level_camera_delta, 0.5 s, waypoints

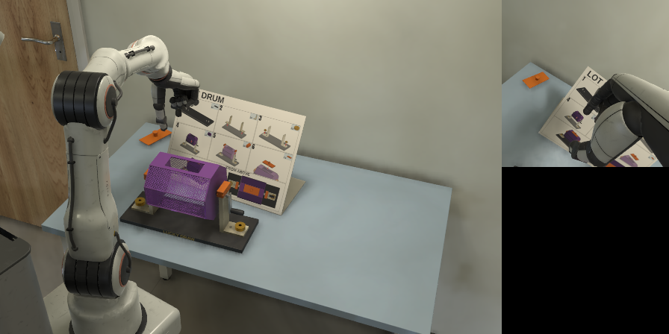R -223 869 1474, -3 100 1, 41 0 91, 39, tips 22 25 177, 21 108 178, 9 61 105, -14 57 94, -31 56 85. Base. Camera 1116, 1 58 82, 100 -1 0

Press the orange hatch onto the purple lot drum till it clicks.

R431520686500502498501t500500500i500500500m500500500r500500500l500500500 B500500500
